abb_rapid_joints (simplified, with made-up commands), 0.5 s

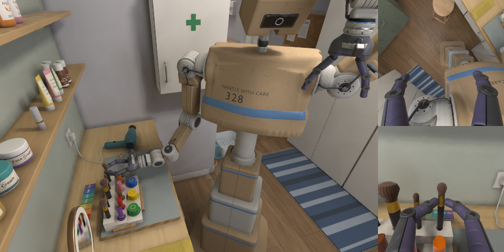R joints -10 1 13 74 40 15 108, 344 -570 930, 63 -78 -5, -78 -63 0, 9, tips 0 -13 146, 0 13 146. L joints -2 147 71 125 -74 77 -90, 169 228 1387, 0 0 -100, 0 -100 0, 126, tips 0 75 146, 0 -74 147. Torso joints 651. Base. Camera 844 52 1620, -78 -32 -54, -38 93 -1
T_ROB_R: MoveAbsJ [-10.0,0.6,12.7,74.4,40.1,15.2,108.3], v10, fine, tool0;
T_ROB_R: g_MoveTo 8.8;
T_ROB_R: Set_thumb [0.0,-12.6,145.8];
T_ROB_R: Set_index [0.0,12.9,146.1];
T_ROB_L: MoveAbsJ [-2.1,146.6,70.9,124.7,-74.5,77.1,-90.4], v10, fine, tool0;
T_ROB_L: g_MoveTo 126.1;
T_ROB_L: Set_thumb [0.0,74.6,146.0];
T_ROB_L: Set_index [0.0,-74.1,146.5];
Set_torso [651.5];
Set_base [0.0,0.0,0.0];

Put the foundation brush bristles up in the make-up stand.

T_ROB_R: MoveAbsJ [-8.0,0.3,13.8,68.7,39.7,18.6,109.9], v50, fine, tool0;
T_ROB_R: g_MoveTo 0.0;
T_ROB_R: Set_thumb [0.0,-1.9,141.2];
T_ROB_R: Set_index [0.0,-3.2,139.5];
